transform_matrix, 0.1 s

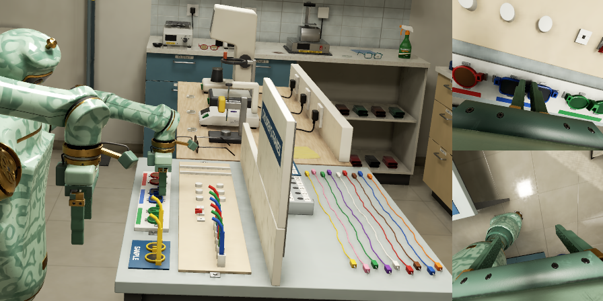R 285 -380 227, 0 0 -100, 0 -100 0, 110. L 420 397 25, 2 1 -100, 3 -100 0, 12. Base. Camera 439 -1661 751, 7 96 -28, 100 -6 6
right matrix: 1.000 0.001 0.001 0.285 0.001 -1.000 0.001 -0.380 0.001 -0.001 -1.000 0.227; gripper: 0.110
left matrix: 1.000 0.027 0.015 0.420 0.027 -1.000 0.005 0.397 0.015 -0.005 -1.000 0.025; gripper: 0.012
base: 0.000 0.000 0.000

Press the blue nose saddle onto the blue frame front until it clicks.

right matrix: 1.000 0.001 0.001 0.286 0.001 -1.000 0.000 -0.379 0.001 0.000 -1.000 0.227
left matrix: 1.000 0.027 0.012 0.419 0.027 -1.000 0.003 0.398 0.012 -0.003 -1.000 0.027; gripper: 0.000
